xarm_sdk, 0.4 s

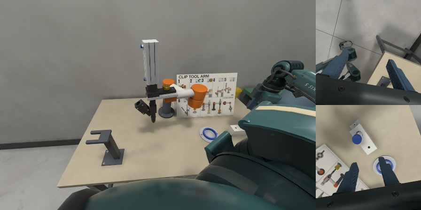R 154 -651 204, 1 4 -100, -62 79 2, 42. L 350 380 296, 0 -1 -100, 94 -33 1, 78. Base. Head -34 41. Camera 99 -47 568, 63 -42 -65, -56 -83 0
right.set_servo_cartesian([153.7, -651.4, 204.1, 178.7, 2.1, -142.0])
right.set_gripper_position(326)
left.set_servo_cartesian([349.7, 380.2, 296.3, 179.6, 0.2, 70.7])
left.set_gripper_position(602)
base.move(0.0, 0.0, 0.0)
head.move(-33.9, 40.8)

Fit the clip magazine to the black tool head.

right.set_servo_cartesian([127.4, -690.5, 191.8, 180.0, -0.1, -150.2])
left.set_servo_cartesian([349.5, 380.5, 295.3, 179.7, 0.2, 70.7])
base.move(0.0, -0.1, 0.0)
head.move(-33.8, 40.8)
